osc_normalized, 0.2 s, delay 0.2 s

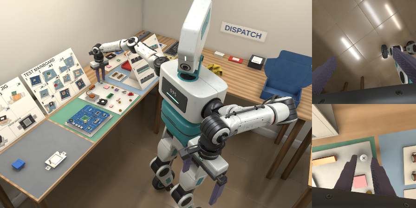R 218 -784 41, -1 0 -100, -98 -18 1, 32. L 362 447 415, 0 0 -100, 0 -100 0, 128. Base. Camera 767 748 1146, -44 -63 -64, -84 54 5

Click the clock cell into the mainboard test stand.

[-0.002, 0.002, -0.047, 0.003, 0.003, 0.004, 0.50, 0.000, 0.000, 0.000, 0.000, 0.000, 0.000, -1.00, 0.000, 0.000, 0.000]
